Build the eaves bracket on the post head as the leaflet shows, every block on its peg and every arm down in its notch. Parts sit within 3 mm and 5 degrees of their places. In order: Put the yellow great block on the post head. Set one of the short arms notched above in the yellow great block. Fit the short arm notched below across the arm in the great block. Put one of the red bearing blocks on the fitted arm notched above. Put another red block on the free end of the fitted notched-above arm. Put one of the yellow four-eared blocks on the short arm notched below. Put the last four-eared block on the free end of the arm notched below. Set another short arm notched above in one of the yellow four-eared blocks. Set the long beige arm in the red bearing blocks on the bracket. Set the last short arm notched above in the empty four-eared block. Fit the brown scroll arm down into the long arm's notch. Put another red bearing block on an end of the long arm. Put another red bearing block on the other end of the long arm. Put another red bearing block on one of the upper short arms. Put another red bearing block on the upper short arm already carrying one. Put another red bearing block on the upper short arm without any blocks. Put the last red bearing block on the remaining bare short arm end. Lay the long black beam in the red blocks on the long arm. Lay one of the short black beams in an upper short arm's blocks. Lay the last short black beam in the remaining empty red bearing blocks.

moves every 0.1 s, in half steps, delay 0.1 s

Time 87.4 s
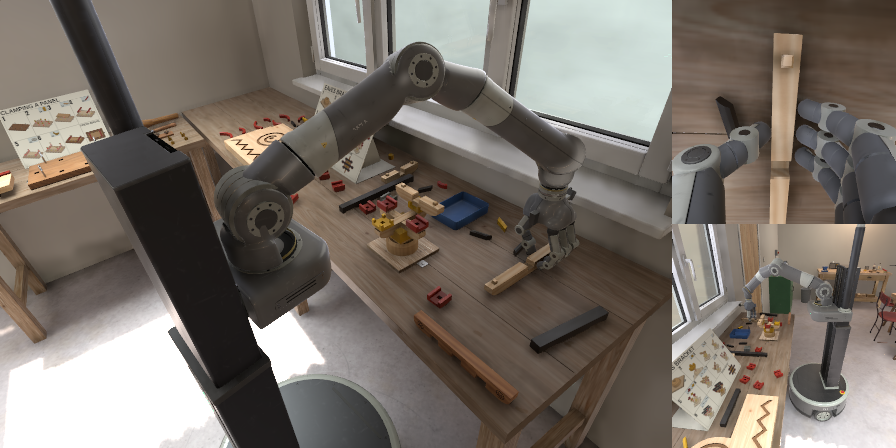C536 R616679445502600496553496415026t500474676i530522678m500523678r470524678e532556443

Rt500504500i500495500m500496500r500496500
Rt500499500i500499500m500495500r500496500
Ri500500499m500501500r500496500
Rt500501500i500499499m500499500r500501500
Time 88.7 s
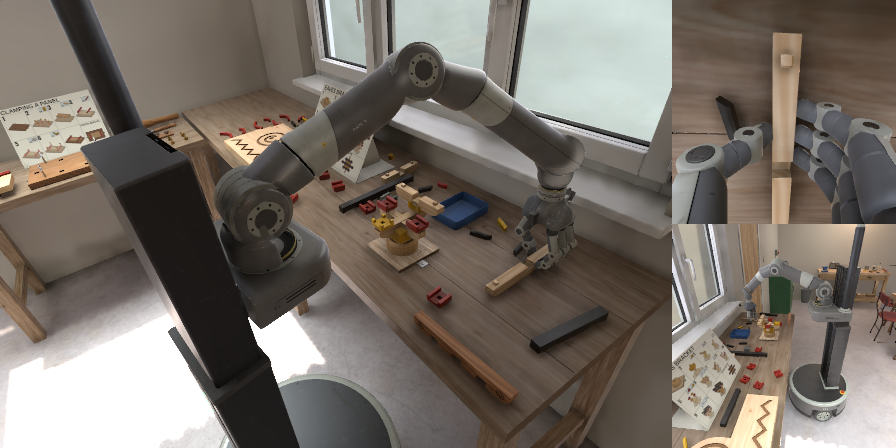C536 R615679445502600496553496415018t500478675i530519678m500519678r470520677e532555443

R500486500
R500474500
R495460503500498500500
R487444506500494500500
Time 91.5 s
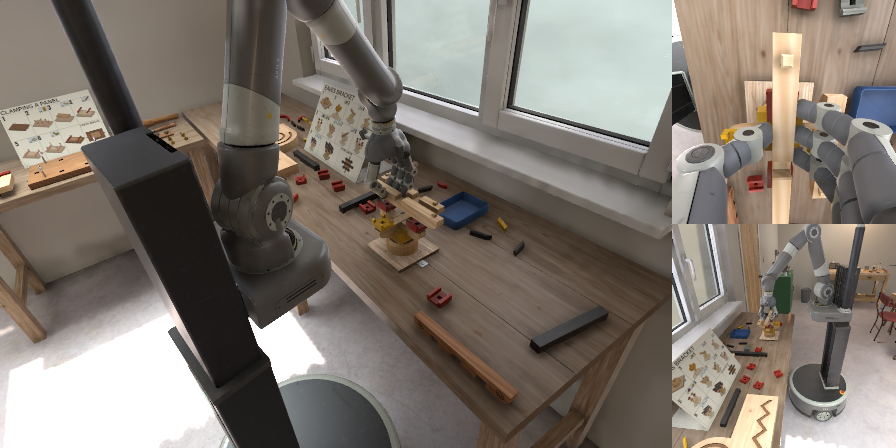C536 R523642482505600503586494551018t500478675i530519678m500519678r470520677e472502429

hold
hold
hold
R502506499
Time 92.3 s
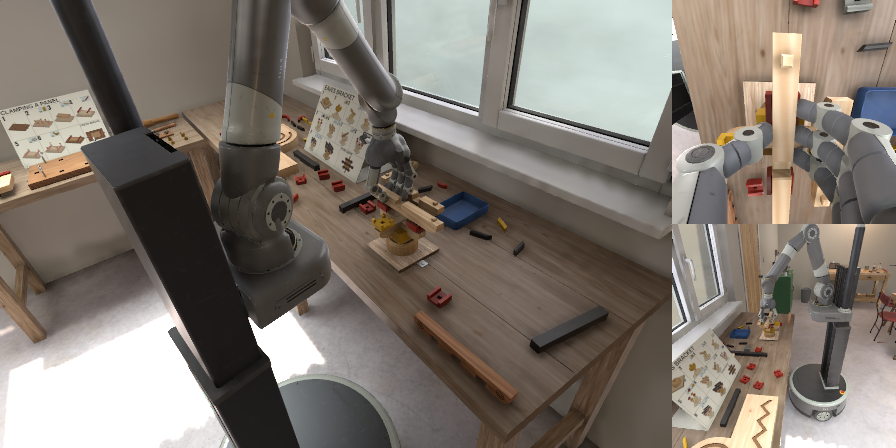C536 R523645483505600502586494551018t500478675i530519678m500519678r470520677e474503431

R499510498
R500510500
R500508500
R500504500
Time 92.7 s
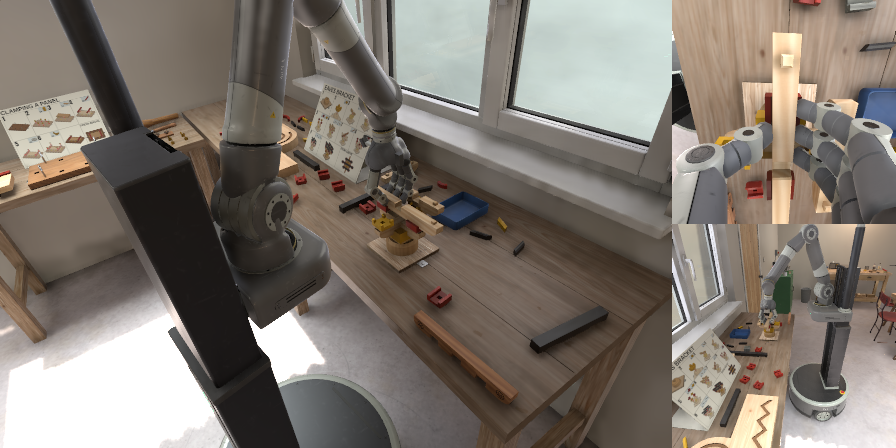C536 R523647483505600503586494551018t500478675i530519678m500519678r470520677e475504433

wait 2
Rt500511496i500493498m500494498r500494498
Rt500499500i500499500m500499500r500499500
Rt500498500i500501500m500501500r500502500
R500500500t500498500i500503500m500503500r500503500
R500496500t500497500i500504500m500504500r500504500
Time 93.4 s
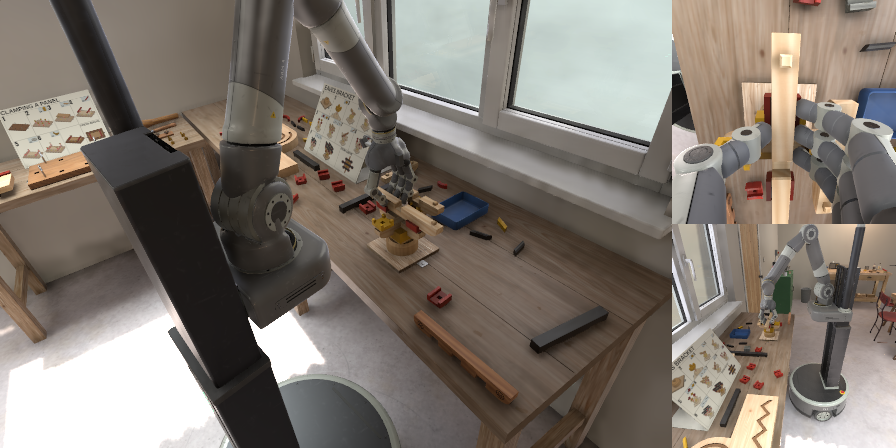C536 R523647483506600503586494551022t500475676i530520678m500520678r470521678e475504433

R500492500t500492500i500510500m500510500r500508500
R502482499t500488500i500513500m500513500r500511500
R502472499t500491500m500510500
R500462500r500506500
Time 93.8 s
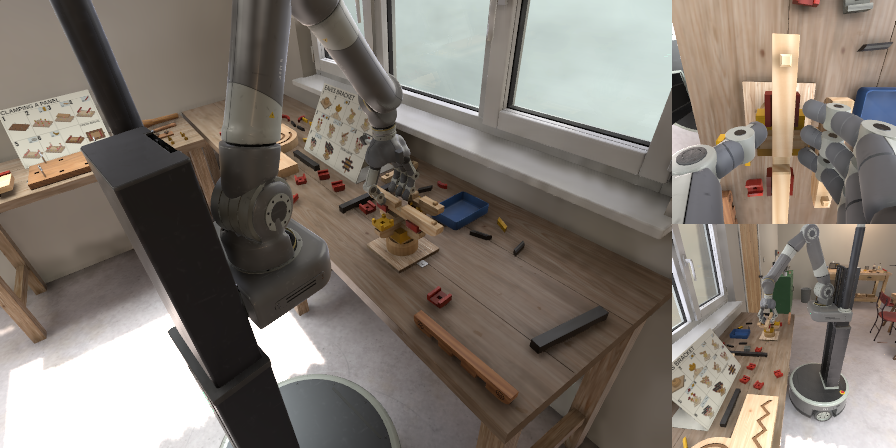C536 R523644483506600503586494551044t500466676i530532678m500532678r470532678e473503431

R500454500
R500450500t500499500m500501500
R500454500
R500472500
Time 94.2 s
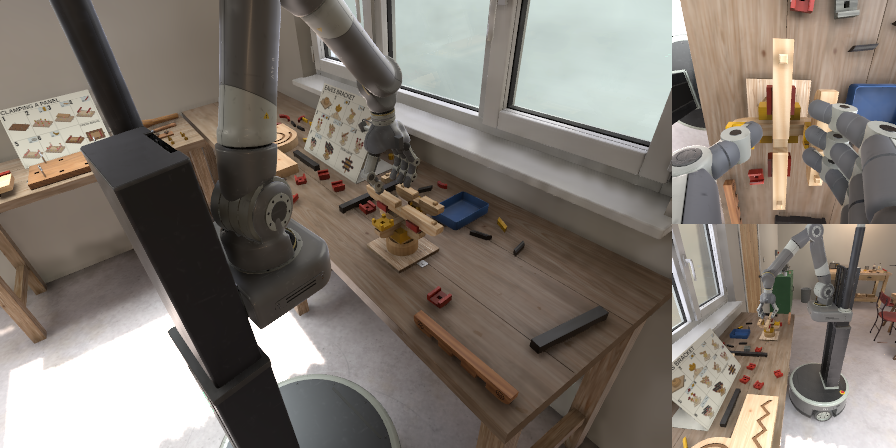C536 R523634483506600503586494551047t500464676i530534678m500534678r470534678e470501426

hold
hold
hold
B499500500
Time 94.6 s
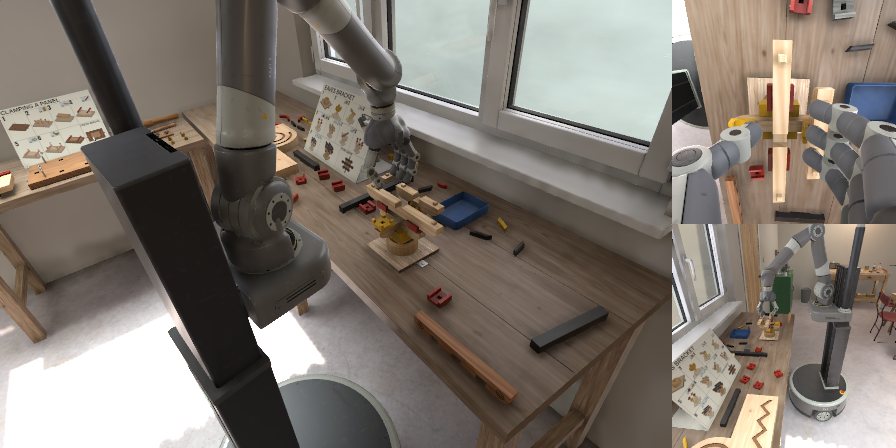C536 R523632483506600503586494551047t500464676i530534678m500534678r470534678e469500424

B493500506
B482500518
B469499535
R495496498 B458498551
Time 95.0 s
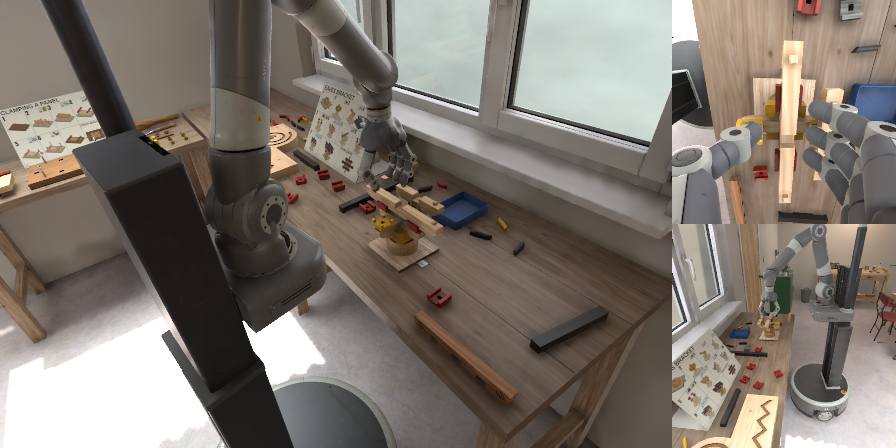C536 R518633481505600502585494553047t500464676i530534678m500534678r470534678e466500422

R494498501 B449496559
B442495564
B438495565
B438495564
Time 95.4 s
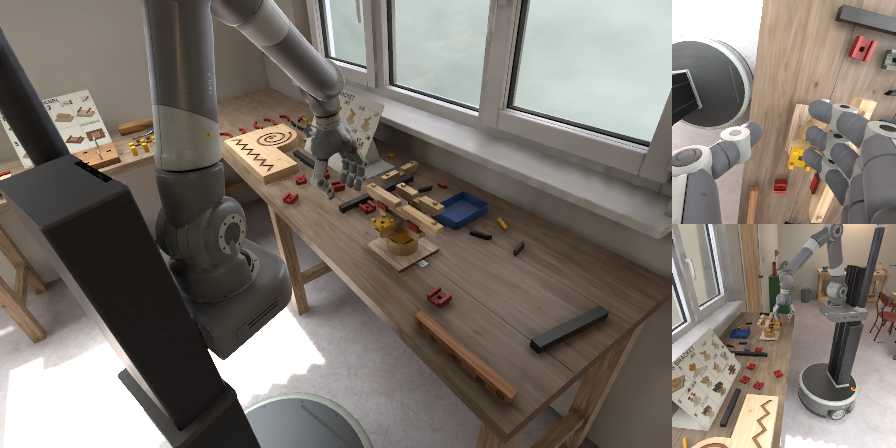C536 R485632476505600503575494566047t500464676i530534678m500534678r470534678e445500411

B440495562
B445495555
B453496546
R502500500 B463497533
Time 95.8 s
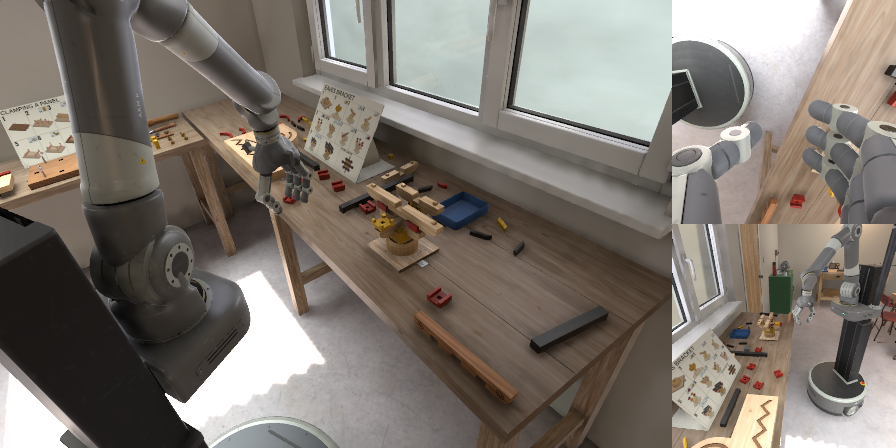C536 R451632465505600504562494578048t500464676i530534678m500534678r470534678e423500393

B475497521
R504500502 B489498509
R504500502 B502498503
B512498507
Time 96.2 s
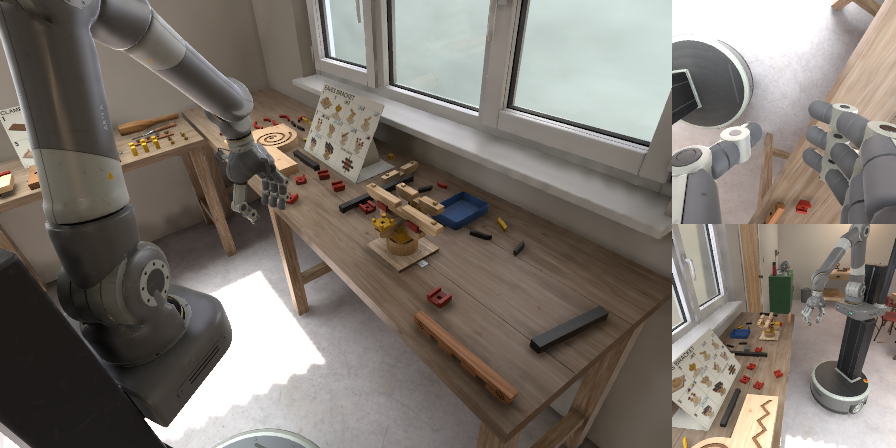C536 R440632459505600505557493582048t500464676i530534678m500534678r470534678e414500384

B522498518
B532499529
R498502504 B541500539
B550500545
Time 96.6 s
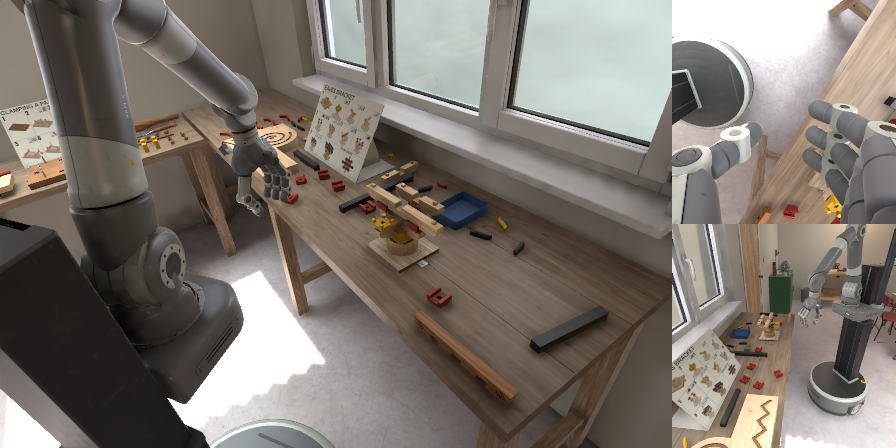C536 R440632471504600505554494584048t500464676i530534678m500534678r470534678e417500392

B556501549
B561502555
B565503558
B567504559
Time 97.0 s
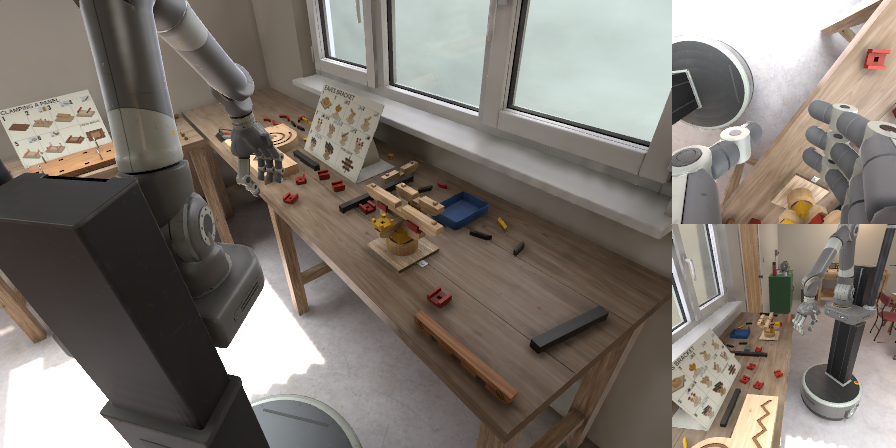C536 R432632498503600505542494591048t500464676i530534678m500534678r470534678e420500416

B567504558
B567504556
B564504553
B560504550
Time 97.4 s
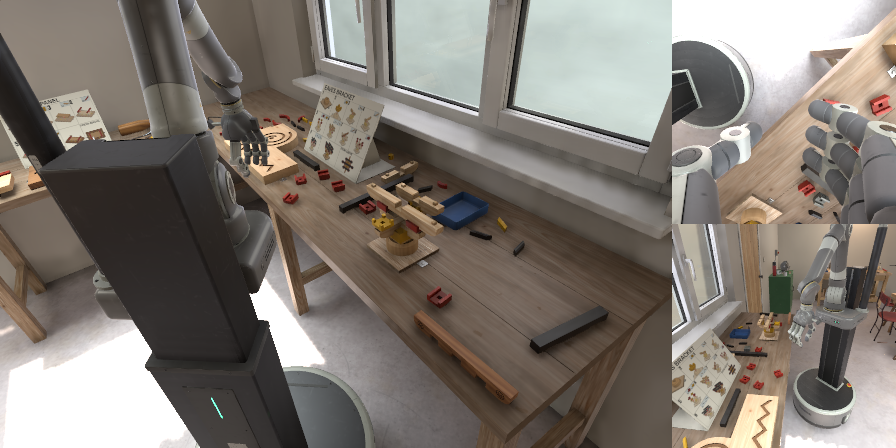C536 R418632528502600506527494596048t500464676i530534678m500534678r470534678e419500445

B555503544
B548503537
B540503531
B531502523
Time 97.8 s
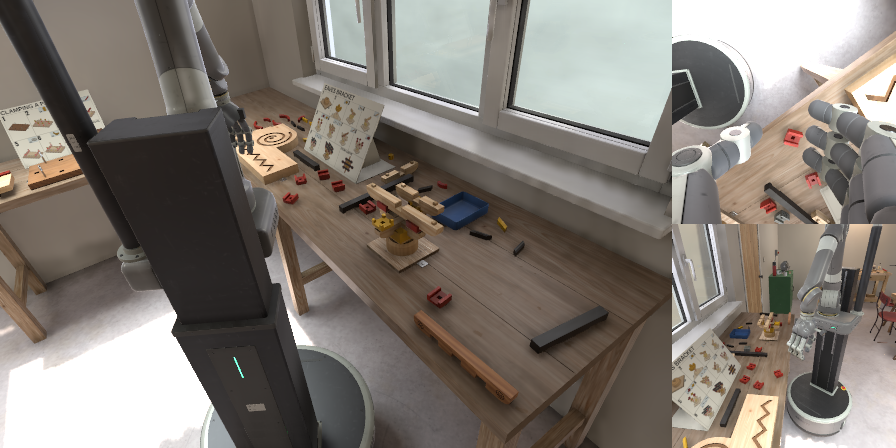C536 R403632550502600506514494599048t500464676i530534678m500534678r470534678e415500468

B521502513
R503498499 B510502506
R504498497 B503501496
B500501484
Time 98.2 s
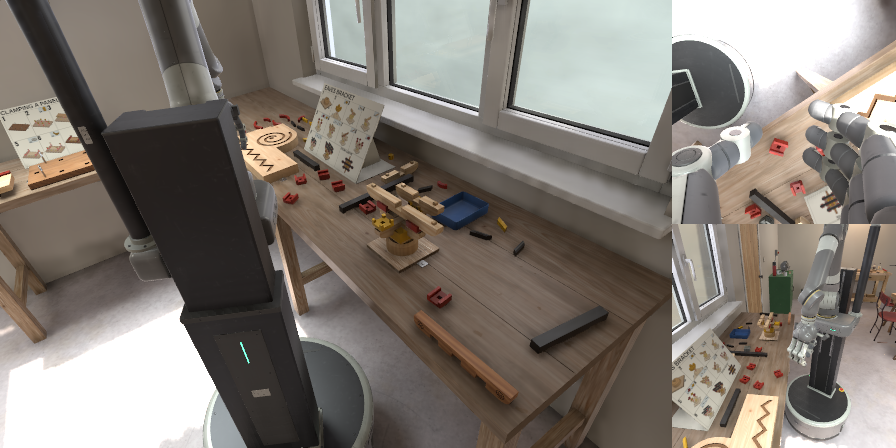C536 R398632557502600506510494599048t500464676i530534678m500534678r470534678e413500478

B499501470
B499501457
R503500499 B500501446
B500501438
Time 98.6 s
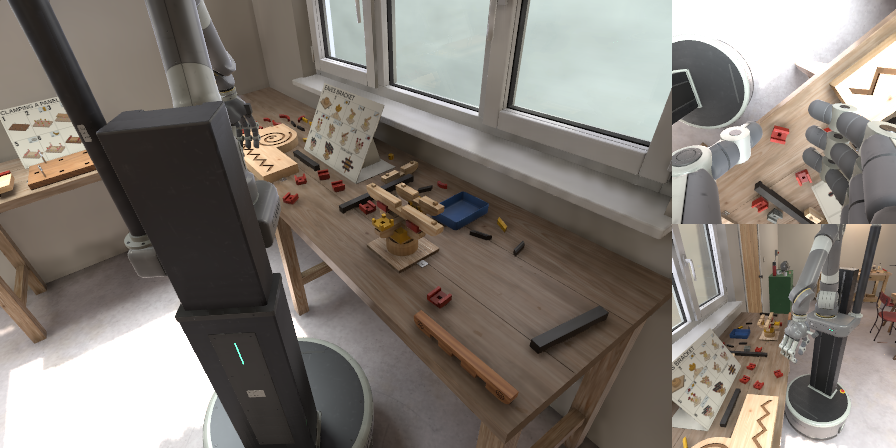C536 R411632558502600506520494598048t500464676i530534678m500534678r470534678e416500478

R502500501 B500501431
R502500501 B500501428
B500501428
R500500500500502500500 B500501431
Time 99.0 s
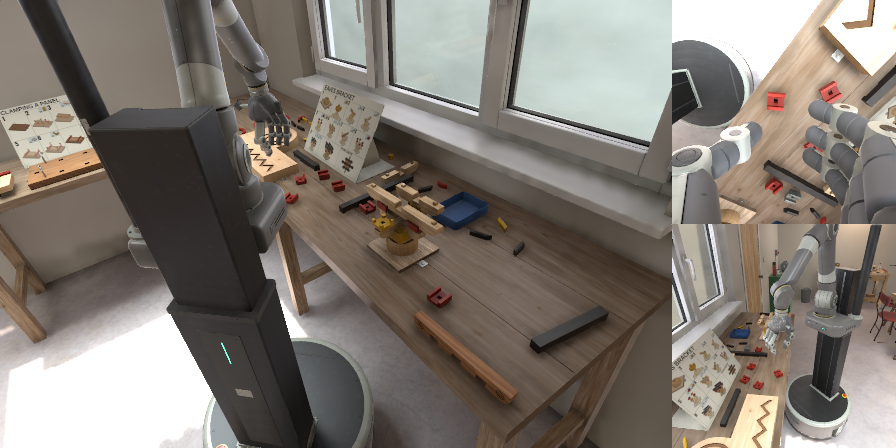C536 R437632557503600505541494591048t500464676i530534678m500534678r470534678e425500478

B500501438
B500501447
B500501459
B501501472
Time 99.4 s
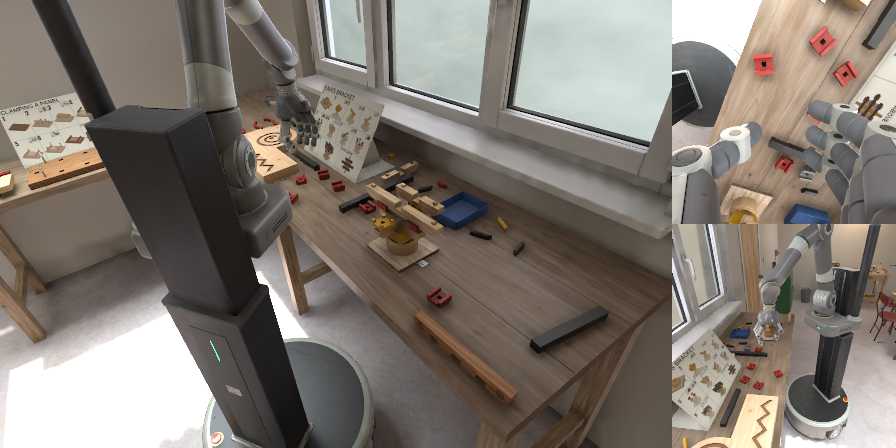C536 R459632552504600505557494582048t500464676i530534678m500534678r470534678e433500477

R498500500 B501501486
R496500502500498500500
hold
hold
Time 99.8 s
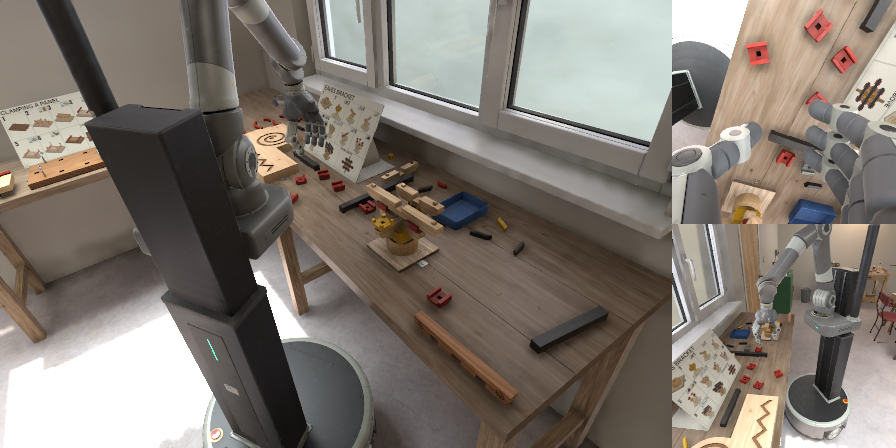C536 R463632551504600504559494580048t500464676i530534678m500534678r470534678e435500476

hold
B500500500 E496501
E479504
E449508
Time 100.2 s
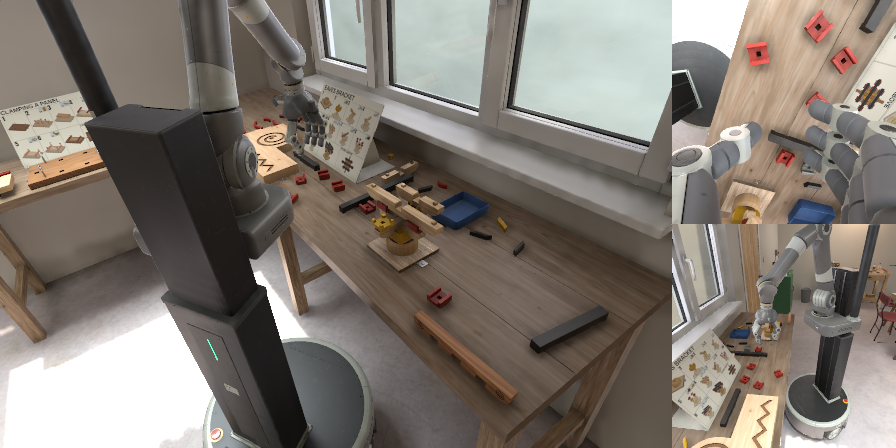C536 R463632551504600504559494580048t500464676i530534678m500534678r470534678e435500476

E415514
E386518
E369521
E367522
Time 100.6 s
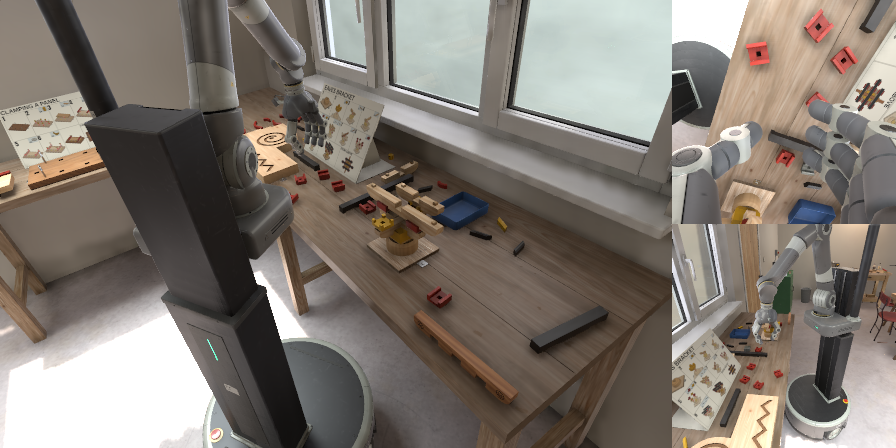C536 R463632551504600504559494580048t500464676i530534678m500534678r470534678e435500476

E378520
E404516
E439510
hold
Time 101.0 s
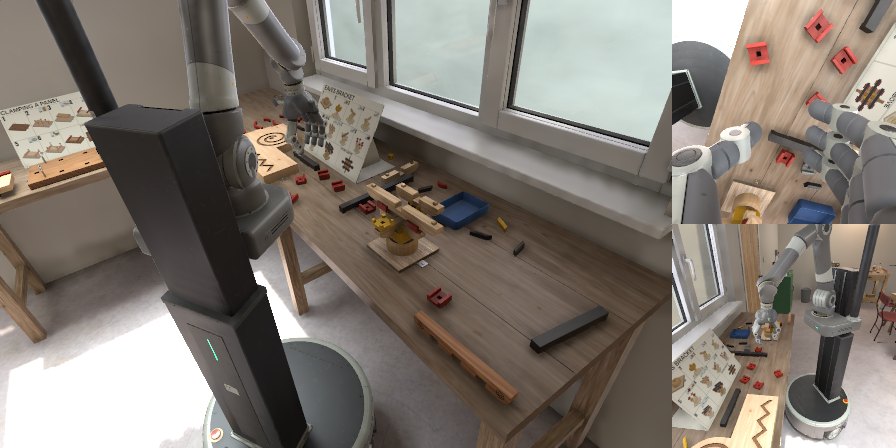C536 R463632551504600504559494580048t500464676i530534678m500534678r470534678e435500476

hold
hold
hold
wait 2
R511488493500496500500
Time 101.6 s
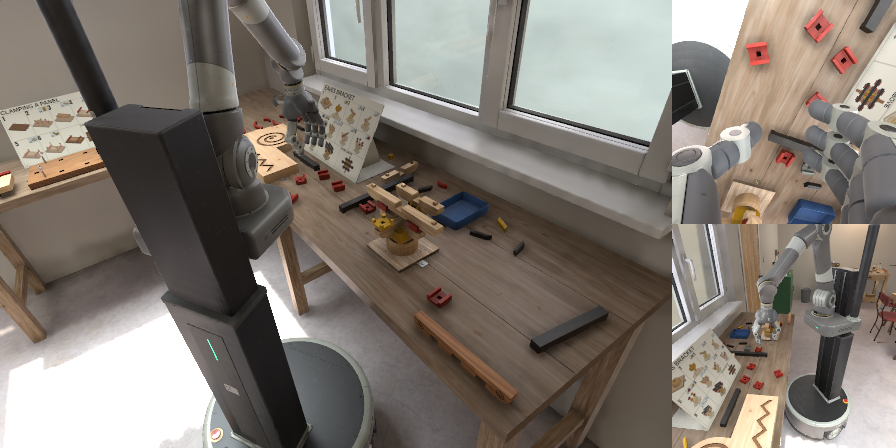C536 R463632551504600504559494580048t500464676i530534678m500534678r470534678e435500476

R528478484500492500500
R555482470500486500500
R579492462500478500500
R594502461499472502500
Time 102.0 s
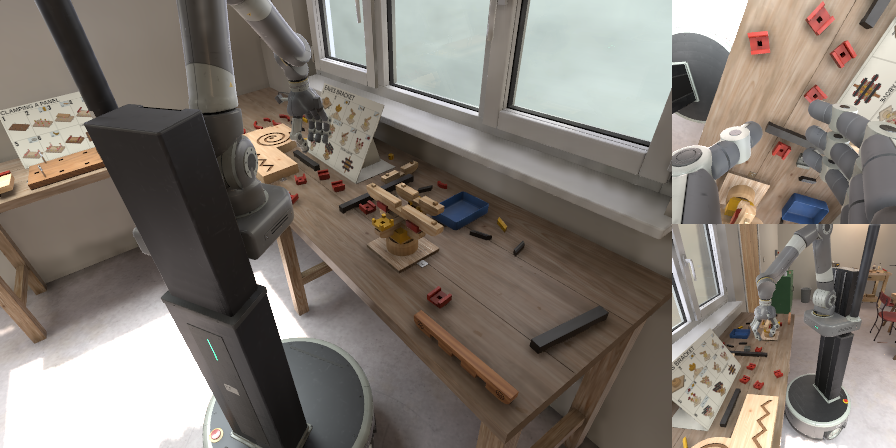C536 R469629548504600505554494584048t500464676i530534678m500534678r470534678e436499473

R600510462499470502500
R605516470500468500500
R607520478498466499500
R605526489498466499500
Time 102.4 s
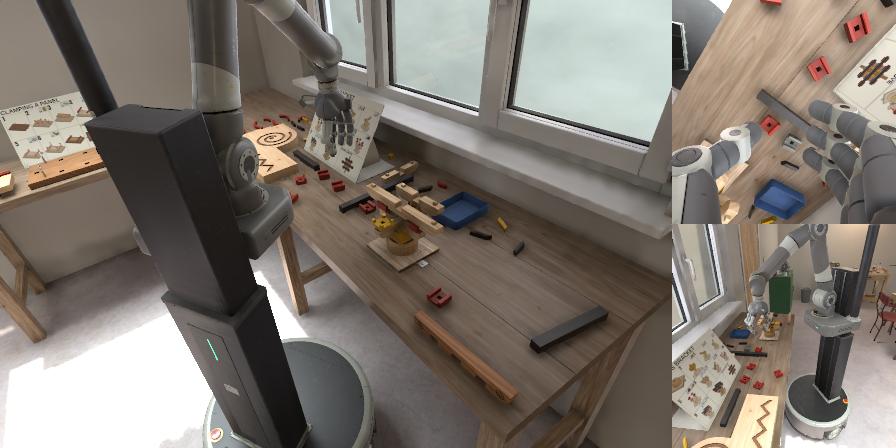C536 R491631540502600505534494594048t500464676i530534678m500534678r470534678e443501475

R605530501501464498500
R604534514501462498500
R599536525501462498500
R592538542501462498500
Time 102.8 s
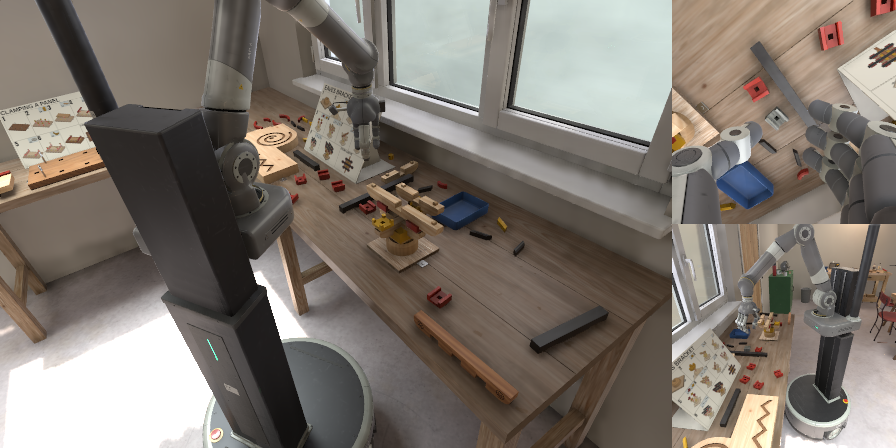C536 R514637540500600505507495600048t500464676i530534678m500534678r470534678e457507484

R586538555501462498500
R578540564499464497500
R570542573499466497500
R561542581501468498500
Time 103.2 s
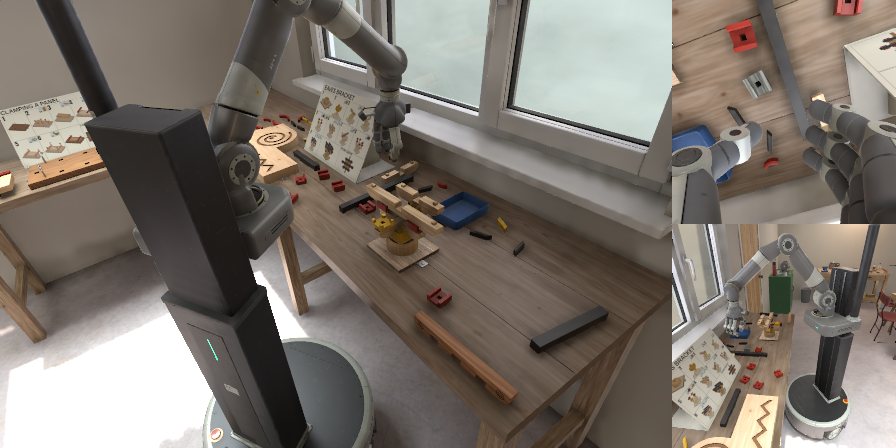C536 R533646551498600504478496598048t500464676i530534678m500534678r470534678e473520495

R555542587503468499500
R548544590501470498500
R543546591501472498500
R535548589502476497500
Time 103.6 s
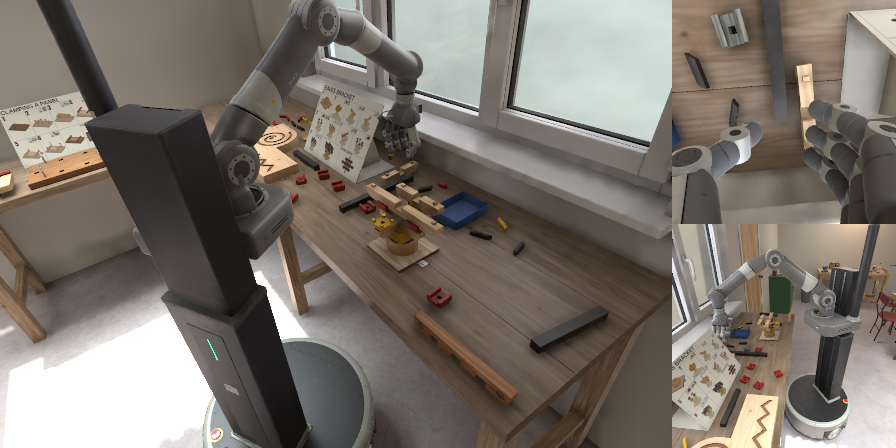C536 R546655568497600503456496590048t500464676i530534678m500534678r470534678e485539506

R527548579502480497500
R517542557501486498500
R508534533503492499500
R502518515
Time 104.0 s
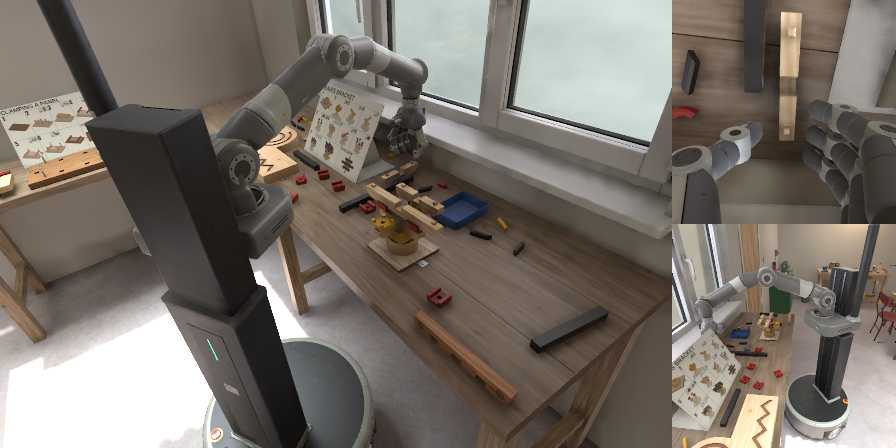C536 R553666584497600502443496582048t500464676i530534678m500534678r470534678e492561516

hold
R498498503501500498500
hold
hold
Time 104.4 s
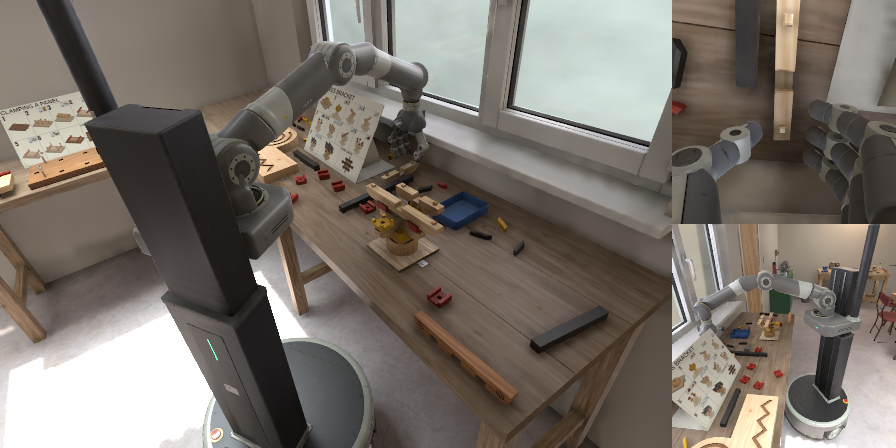C536 R553668586497600503441495581048t500464676i530534678m500534678r470534678e492563516

hold
R498520499t500505500i500495500m500495500r500496500
R494540499
R494544499i500495500m500495500r500496500
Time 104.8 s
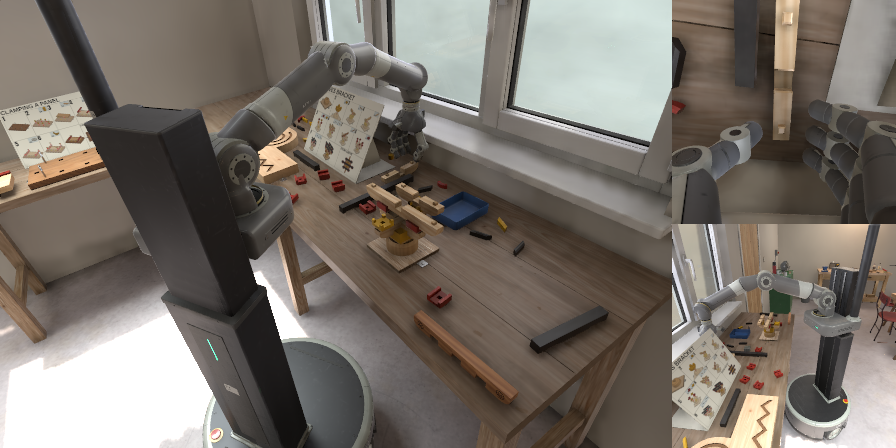C536 R553669586497600504441496581046t500464676i530534678m500534678r470534678e492564517

R498536499t500504500i500495500m500495500r500496500
R500526500t500504500i500495500m500495500r500496500
R500516500t500504500i500495500m500495500r500496500
R500510500t500504500i500495500m500495500r500496500
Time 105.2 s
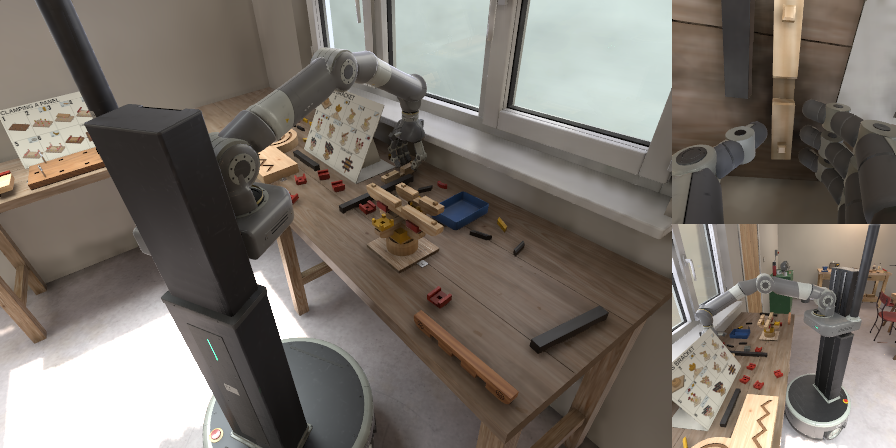C536 R552678586497600503441496581034t500470676i530527678m500527678r470528678e493568518

Rt500504500i500495500m500495500r500496500
R500502500t500504500i500495500m500495500r500496500
Rt500504500i500495500m500495500r500496500
Rt500504500i500495500m500495500r500496500
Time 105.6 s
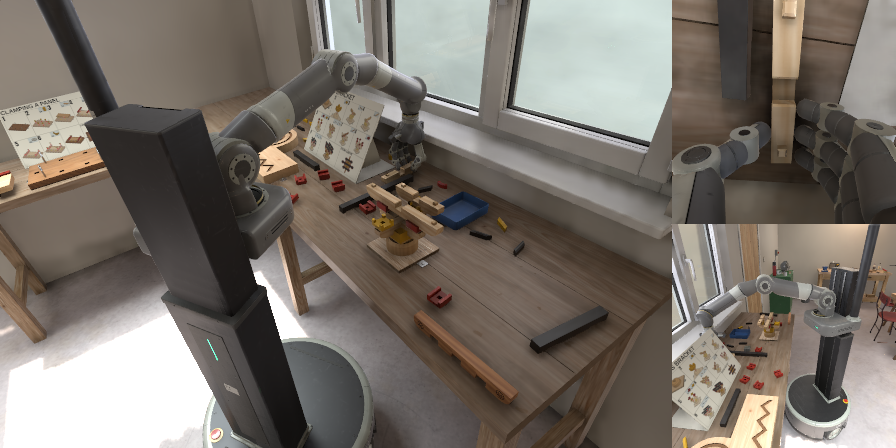C536 R552679586497600503441496581024t500474676i530521678m500521678r470524678e493569518

Rt500499500i500499500m500499500r500496500
Ri500501500r500496501
Rt500501499i500499499m500498499r500501500
Rt500510497i500494498m500494498r500498499
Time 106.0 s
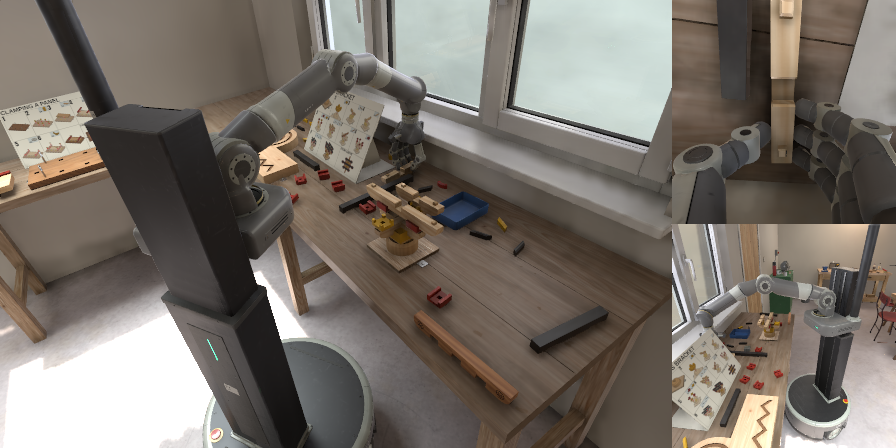C536 R552679586497600504441496581022t500474676i530519678m500520679r470520678e493569518

Rt500519494i500490497m500490497r500494497
Rt500524491i500487496m500487496r500489496
Rt500522491
Rm500487495r500489496
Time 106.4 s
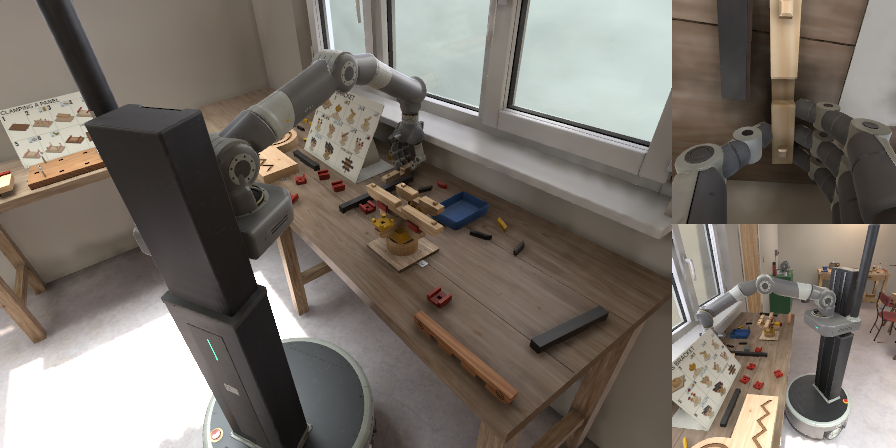C536 R552679586497600503441496581018t500477675i530518678m500519678r470520678e493569518

hold
R500496500
R500490500
R500480500
R499470497
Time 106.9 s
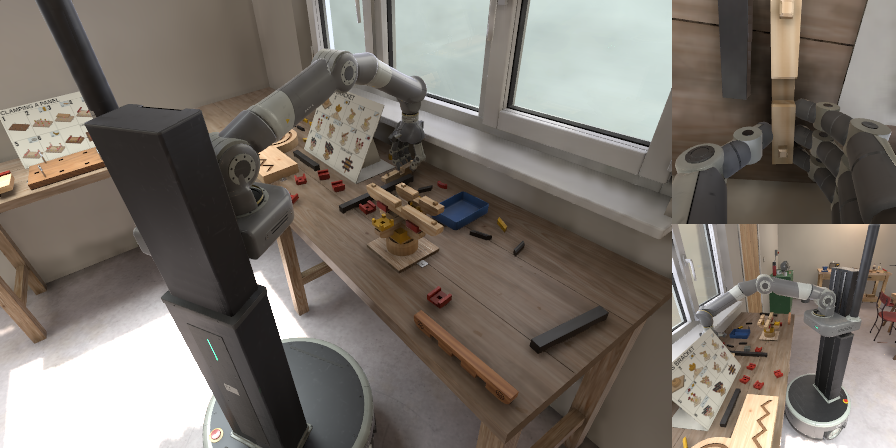C536 R552678586497600503441496581018t500477675i530518678m500519678r470520677e493568518

R498450492500502500500
R497432482500506500500
R490422459500514500500
R485420440500522500500
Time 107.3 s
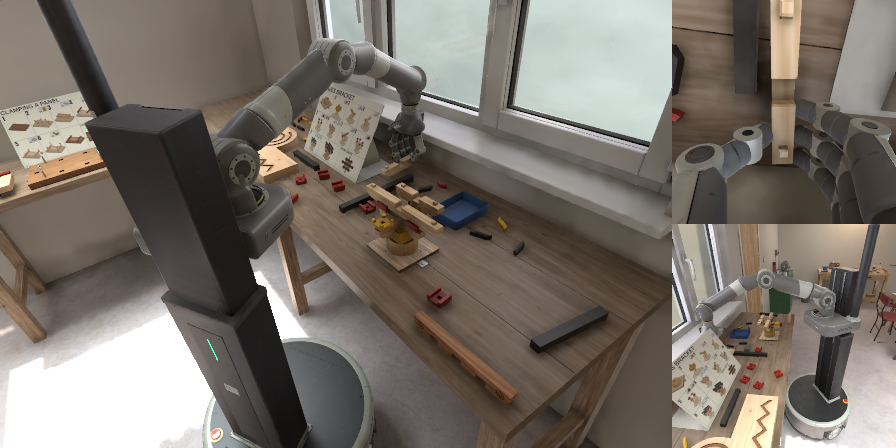C536 R551666583498600504444495583018t500477675i530518678m500519678r470520677e490554513

R483426424499528502500
R480436413499532502500e464406455
R480444406499534502500
R478450405499534502500
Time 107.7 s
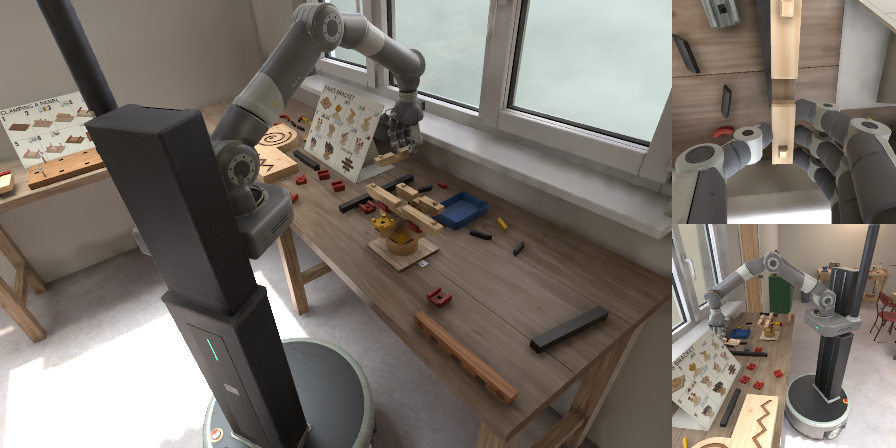C536 R548652569499600505461495592018t500477675i530518678m500519678r470520677e485537505

R479456400499536502500
R477462399499536502500
R477464399498536503500
R478468398498538503500
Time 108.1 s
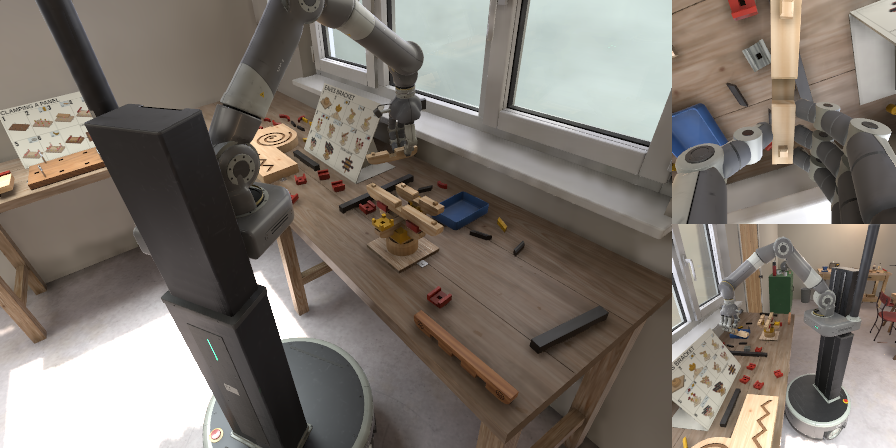C536 R543642547500600506486494599018t500477675i530518678m500519678r470520677e476521493

R478472398499538502500
R477476395497538501500
R474478396499538502500
R476480397499538502500
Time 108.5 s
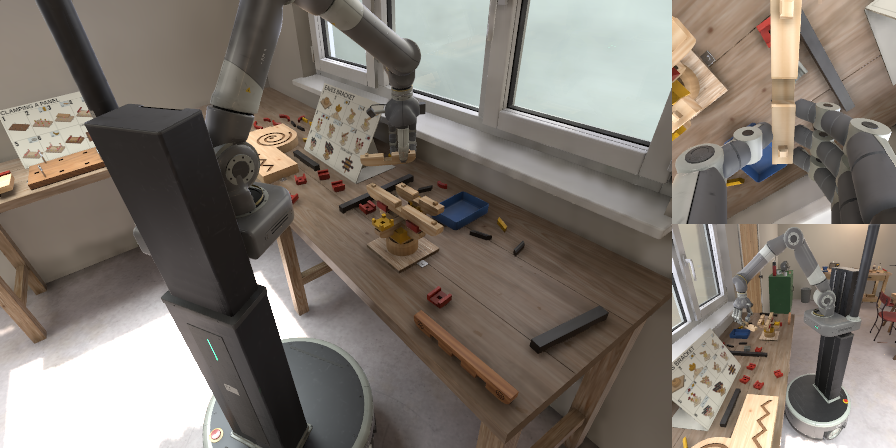C536 R538636524501600506515494599018t500477675i530518678m500519678r470520677e467510481

R477482395499538502500
R477486395499538502500
R476490394499538502500
R477492395497538501500
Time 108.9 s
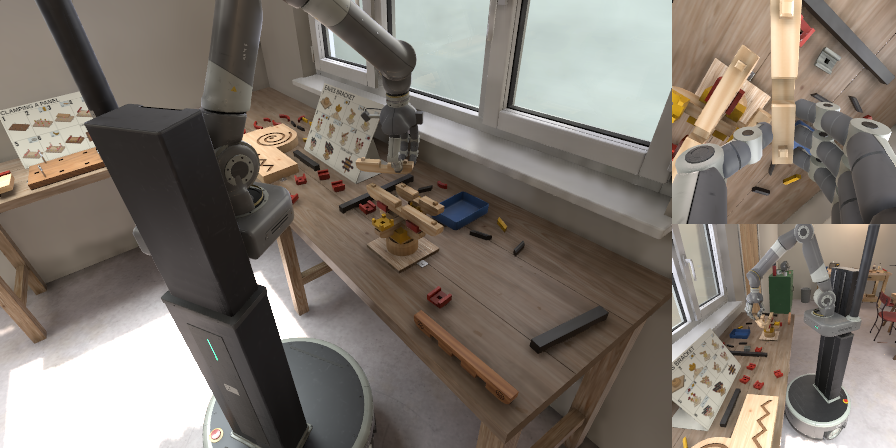C536 R533632501503600506543493590018t500477675i530518678m500519678r470520677e458503470

R477496395497538501500
R476502397499538502500
R477508395499538502500
R476516397499538502500
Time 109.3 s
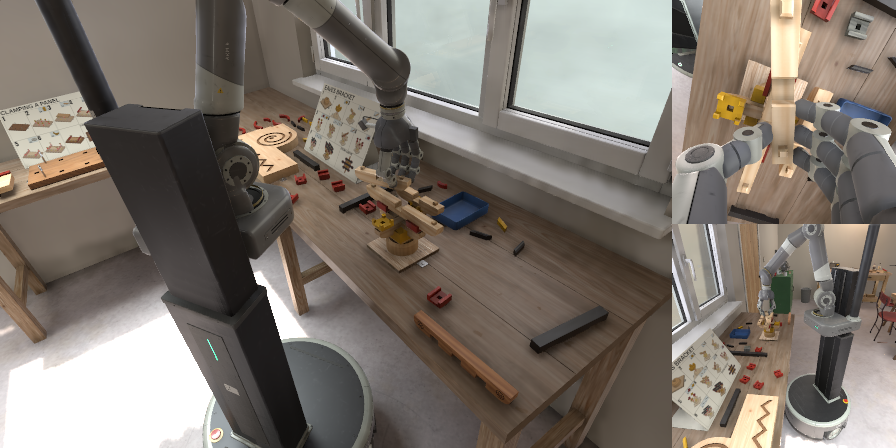C536 R527632475504600505570494571018t500477675i530518678m500519678r470520677e449499458

R478528405500534500500
R482538421498528499500
R489540449497518501500
R496536476497510501500
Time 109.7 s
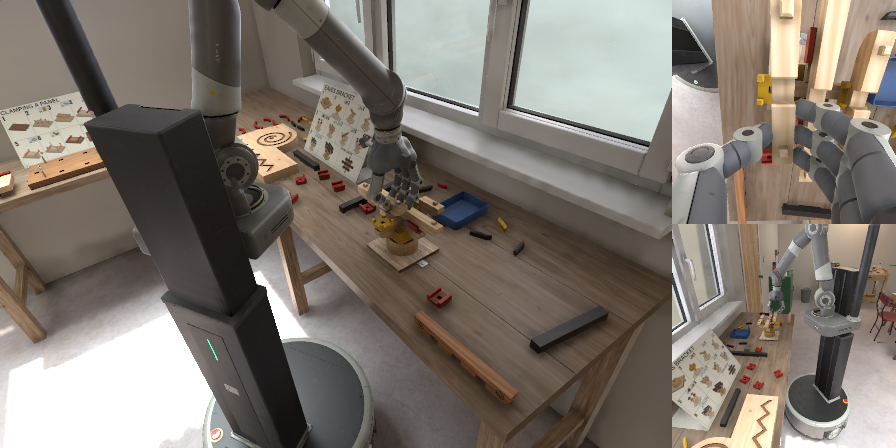C536 R523637457505600504584493554018t500477675i530518678m500519678r470520677e450498456

R498522492
R498506499500500500500
hold
Ri500487495m500487495
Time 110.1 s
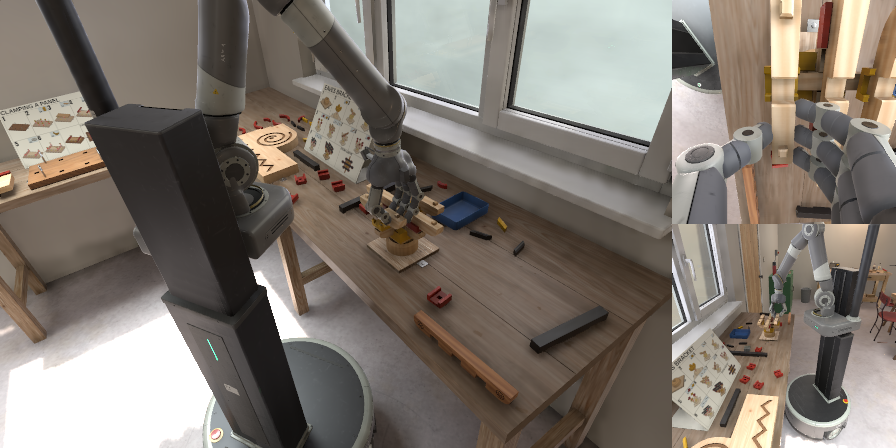C536 R522643454505600503586494550018t500477675i530518678m500519678r470520677e453499457

R500500500
R501506498
R501512498
R501512498
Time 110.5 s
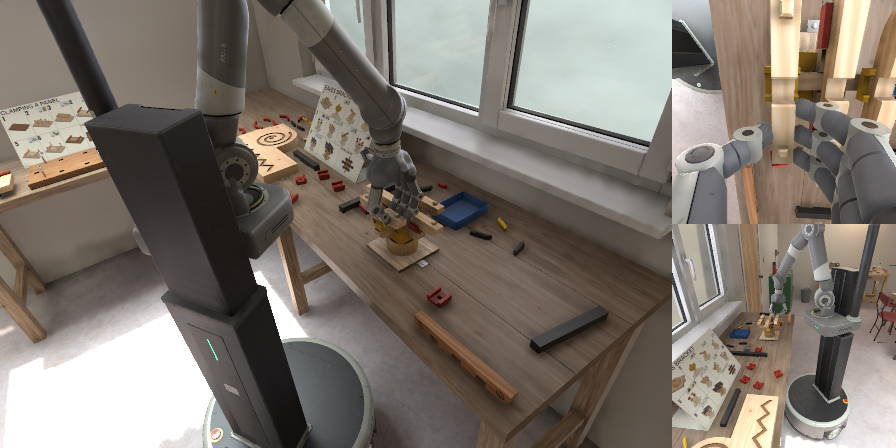C536 R522643454505600503586494550018t500477675i530518678m500519678r470520677e454500457

R500510500
R500508500
R500510500
R500510500
